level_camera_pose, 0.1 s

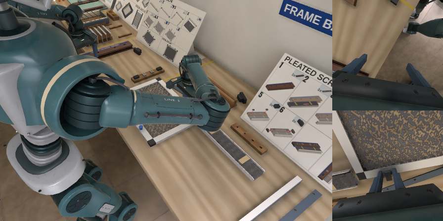R 97 699 746, 1 100 0, -55 1 84, 26. L -366 596 932, -1 100 0, -67 0 -74, 110. Base. Camera 1577, 0 70 71, 100 -1 0
R524675436501600500445501584026 L408649483499600500433500426110 B500500500

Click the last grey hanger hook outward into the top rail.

R524670436
